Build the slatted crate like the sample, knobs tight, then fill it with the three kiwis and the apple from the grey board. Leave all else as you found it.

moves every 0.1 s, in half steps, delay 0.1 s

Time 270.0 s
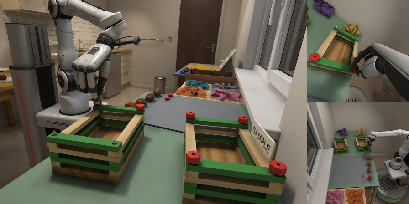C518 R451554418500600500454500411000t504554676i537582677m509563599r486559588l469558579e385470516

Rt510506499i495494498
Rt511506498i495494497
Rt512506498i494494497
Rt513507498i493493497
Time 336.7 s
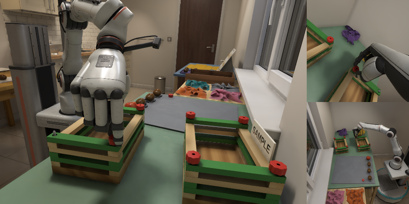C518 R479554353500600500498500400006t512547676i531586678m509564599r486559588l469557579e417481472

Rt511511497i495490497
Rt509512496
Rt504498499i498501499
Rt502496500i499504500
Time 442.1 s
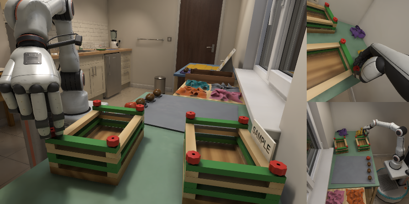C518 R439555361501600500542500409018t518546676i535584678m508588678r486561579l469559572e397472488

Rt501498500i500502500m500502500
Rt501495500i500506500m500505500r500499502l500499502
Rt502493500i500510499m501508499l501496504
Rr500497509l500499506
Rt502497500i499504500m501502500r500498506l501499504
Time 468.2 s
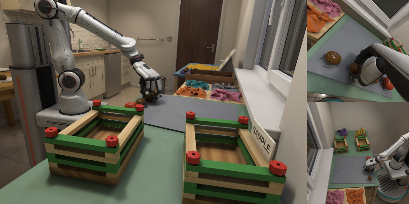C518 R498578506499600500585501448044t521531676i534598678m509595678r486557594l469555585e374471508

Rt500499500i500497500
Ri500495500
R499500498i500494500
Rt500503500i500499500m500499500
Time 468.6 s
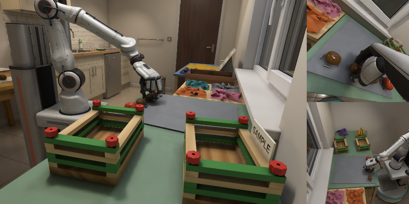C518 R499578506499600500585500448044t521531677i534595678m509596678r486557594l469555585e374471508

Rt501508499i499499499m500497499r500500498l501501498
Rt501513498i499497498m500495498r500500496l501501496
Rt501512498i499495499m500495498r500500496
R499496498i499494498r500500496l501501496
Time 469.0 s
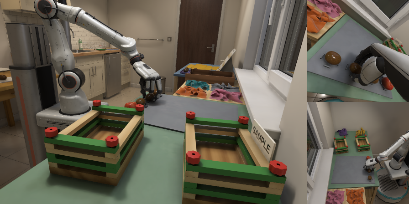C518 R498578506500600500585500448040t521534676i534595678m509595677r486557591l470556582e374471508

R498478494i499493499m500495499r500500496l501501496
R495456485r500500496
R491432468500506500500t500510498r500501496l500501497
R485416452500510500500r500501496l500501497
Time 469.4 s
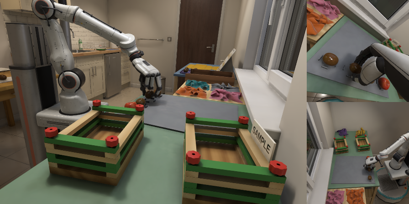C518 R498572503500600500585500447038t521534676i533594678m509594678r486557586l470557577e371472508

R479410439500512500500
R478412432500512500500r499501496l500501497
R478416429500512500500
R475418426500512503500
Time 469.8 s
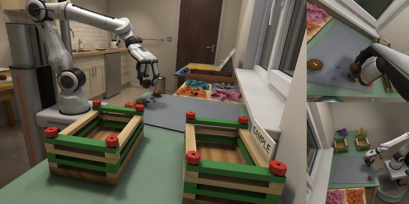C518 R494553490501600501580500440038t521535676i533594678m509594678r486559582l469559574e362475511

R473432417500512503500r500502498l500501499
R471446409500512503500
R469464400501512504500
R468482396502512506500
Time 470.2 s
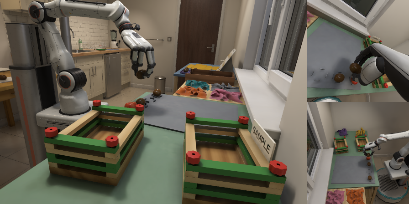C518 R487539472500600502575502433038t521535676i533594678m509594678r486560580l469560572e360476519

R467494391502512506500
R466498394501512504500
R465500390501512504500
R465500390501512504500
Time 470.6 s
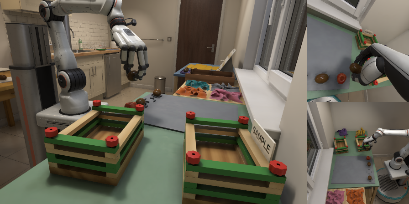C518 R480538450497600506569507428038t521535676i533594678m509594678r486560580l469560572e369474525

R467502391501512504500
R466508394501512504500
R466516394501512504500
R466524394501512504500
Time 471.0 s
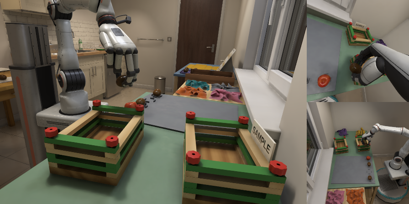C518 R472539427495599510562511422038t521535676i533594678m509594678r486560580l469560572e382471522

R467532398500512506500
R470540401500512506500
R473540414501510504500
R477538430500508503500
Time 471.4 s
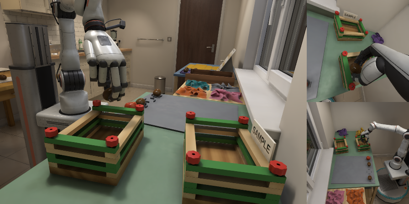C518 R465546405492599514555516418038t521535676i533594678m509594678r486560580l469560572e392469510

R483530453497506503500
R492522472
R498510491
hold
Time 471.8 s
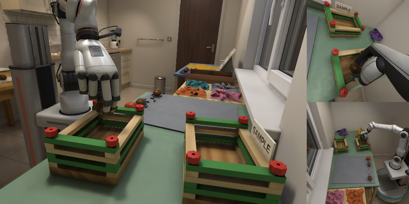C518 R462552396492599514552517416038t521535676i533594678m509594678r486560580l469560572e397470502

hold
R500498500
hold
hold
hold
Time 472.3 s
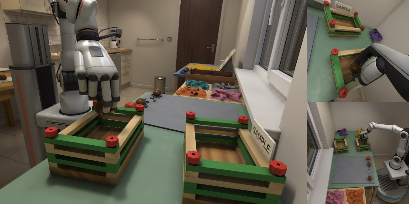C518 R462553396492599513552516416038t521535676i533594678m509594678r486560580l469560572e397470502

hold
hold
R501498504
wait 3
R501516502
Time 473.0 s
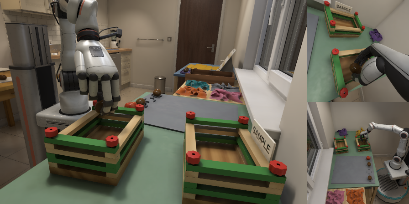C518 R463552396492599513552516416038t521535676i533594678m509594678r486560580l469560572e397470502

R503536500
R503552500503500500500
R501558502
R501558502
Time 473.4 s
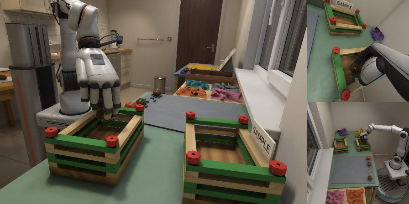C518 R463559396491599514552517416038t521535676i533594678m509594678r486560580l469560572e398470500

R498550501
R498538501
R498524501
R500512503
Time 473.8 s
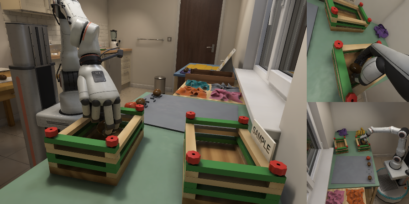C518 R463571396491599515552517416038t521535676i533594678m509594678r486560580l469560572e399470498

hold
hold
hold
hold
R500502500
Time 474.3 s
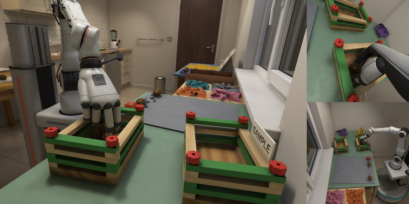C518 R463572396491599514552517416038t521535676i533594678m509594678r486560580l469560572e399470498

R500508500
R498510501
R498510501
R500510500
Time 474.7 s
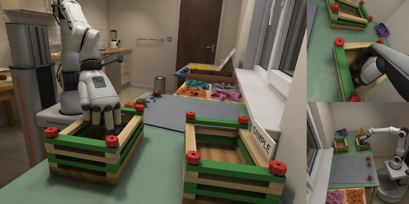C518 R463574396491599515552517416038t521535676i533594678m509594678r486560580l469560572e400471497

R500510500
R498498501
hold
hold
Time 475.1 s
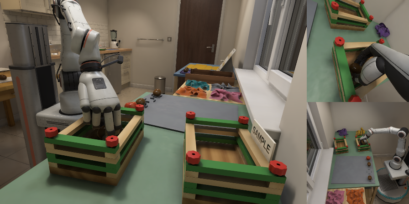C518 R463575396491599515552517416037t521535676i533593678m509593677r486560580l469560572e400471497

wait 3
Rt501507499i500497499m500497499
Rt500502500i500499500m500499500
Rt500499500i500501500m500501500
Rt500499500i500501500m500502500
Rt500498500i500502500m500502500
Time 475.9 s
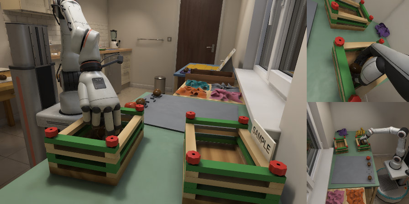C518 R463575396491599514552517416041t521533676i534595678m509594678r486560580l469560572e400471497

Rt500498500i500502500m500502500
Rt500497500i500504500m500503500
Ri500503500
Rt501500500i500504500m500505500r500500504l501497504
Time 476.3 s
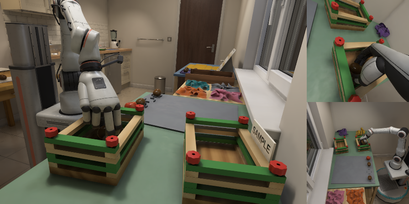C518 R463575396491599514552517416046t521530676i534598678m509598678r486560580l469560572e400471497

Rr500499505
R501494502r500500505
R500476503t500501500r500499503l500499502
R498452501r500499503l500500502
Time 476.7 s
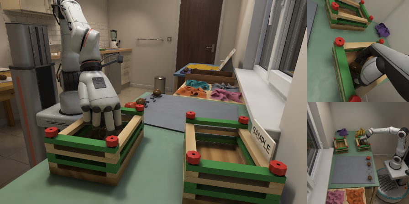C518 R463574396491599515552517416050t521531676i534602678m509602678r486560585l469557576e400471497

R498424501l501500502
R501406504500498500500r500499503l501500502
R506402519499496498500r500500503l501499503
R513414539499494498500l500499505
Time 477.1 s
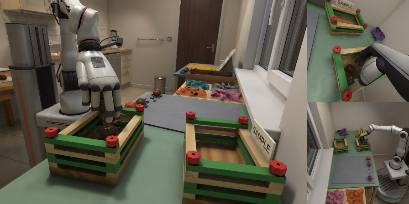C518 R464557397492599514553516417049t521531676i534602678m509602678r486558588l470556579e397470501

R522444568497490497500r500500503
R529476591497490497500
R534494603497490497500r500499502l501500502
R534498603497490497500r500499502
